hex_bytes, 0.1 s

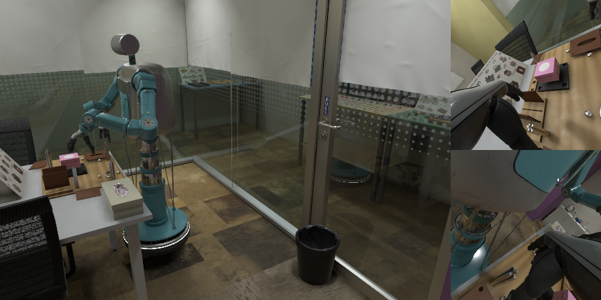R -776 614 1956, 0 100 0, 72 0 -70, 73, tips 15 -13 123, 16 106 124, 6 45 82. L -758 564 1586, 0 100 0, 96 0 -27, 96, tips 16 19 119, 21 -113 120, 4 -113 122. Base. Camera 1517, -1 34 94, 100 2 0

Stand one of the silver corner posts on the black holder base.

8008008008008008003F38008008008008008007FC7F87DC800800800800800800000800800800800800800800800800800800800
